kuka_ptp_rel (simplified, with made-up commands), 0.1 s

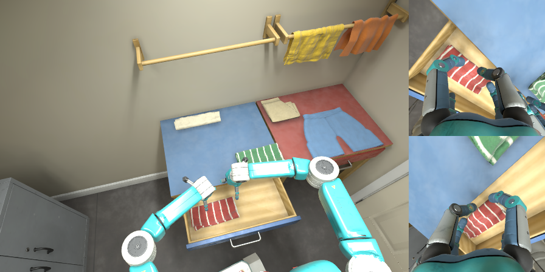R joints 82 39 -78 91 72 -78 -99, 540 -128 874, 27 -3 -96, -95 17 -27, 84, tips 0 -10 123, 36 0 123, 0 88 115, -36 0 124. L joints 88 25 -81 79 75 -74 -116, 540 25 872, 27 -4 -96, 95 -16 27, 74, tips 0 10 123, 36 0 123, 0 -78 121, -36 0 123. Torso joints 406. Base. Camera 197 110 1868, 53 -18 -83, -39 -92 -5

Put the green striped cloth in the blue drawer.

R: PTP_REL {A1 -0.02, A2 0.05, A3 0.00, A4 0.01, A5 0.00, A6 0.03, A7 -0.03}
L: GRIP(85.3)
L: SET_thumb({thumb_x 0.0, thumb_y 2.4, thumb_z 0.0})
L: SET_middle({middle_x 0.0, middle_y -4.5, middle_z -2.5})
